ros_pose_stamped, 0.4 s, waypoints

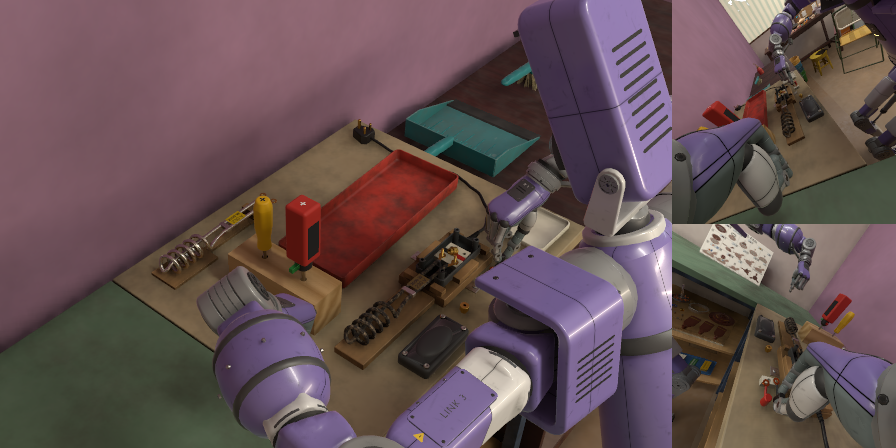R 367 -133 885, -3 17 -98, 17 97 17, 0, tips 15 37 124, 16 58 125, 7 45 63, -10 43 55. L 329 359 982, 0 0 -100, -36 93 0, 0, tips 21 -44 80, 17 -46 124, 6 -44 75, -10 -40 66. Base. Camera -335 856 1926, 58 -50 -64, -64 -77 2
right_pose: {position: {x: 0.3669, y: -0.1334, z: 0.8851}, orientation: {x: -0.086, y: -0.992, z: -0.086, w: 0.021}}
right_gripper: {position: 0.0000}
right_thumb: {thumb_x: 0.0151, thumb_y: 0.0365, thumb_z: 0.1242}
right_index: {index_x: 0.0164, index_y: 0.0585, index_z: 0.1255}
right_middle: {middle_x: 0.0068, middle_y: 0.0445, middle_z: 0.0628}
right_ring: {ring_x: -0.0102, ring_y: 0.0433, ring_z: 0.0554}
left_pose: {position: {x: 0.3292, y: 0.3592, z: 0.9818}, orientation: {x: 0.185, y: -0.983, z: -0.002, w: 0.000}}
left_gripper: {position: 0.0000}
left_thumb: {thumb_x: 0.0209, thumb_y: -0.0439, thumb_z: 0.0805}
left_index: {index_x: 0.0174, index_y: -0.0464, index_z: 0.1240}
left_middle: {middle_x: 0.0060, middle_y: -0.0437, middle_z: 0.0745}
left_ring: {ring_x: -0.0101, ring_y: -0.0402, ring_z: 0.0660}
base: {forward: 0.0000, left: 0.0000, turn_left: 0.000}

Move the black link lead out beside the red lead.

right_pose: {position: {x: 0.3677, y: -0.1329, z: 0.8823}, orientation: {x: -0.092, y: -0.992, z: -0.081, w: 0.019}}
right_gripper: {position: 0.0003}
right_thumb: {thumb_x: 0.0160, thumb_y: 0.0460, thumb_z: 0.1214}
right_index: {index_x: 0.0177, index_y: 0.0488, index_z: 0.1223}
right_middle: {middle_x: 0.0068, middle_y: 0.0446, middle_z: 0.0628}
right_ring: {ring_x: -0.0101, ring_y: 0.0424, ring_z: 0.0559}
left_pose: {position: {x: 0.3294, y: 0.3590, z: 0.9818}, orientation: {x: 0.185, y: -0.983, z: -0.001, w: 0.000}}
left_thumb: {thumb_x: 0.0210, thumb_y: -0.0444, thumb_z: 0.0798}
left_index: {index_x: 0.0168, index_y: -0.0474, index_z: 0.1247}
left_middle: {middle_x: 0.0061, middle_y: -0.0435, middle_z: 0.0751}
left_ring: {ring_x: -0.0102, ring_y: -0.0404, ring_z: 0.0665}
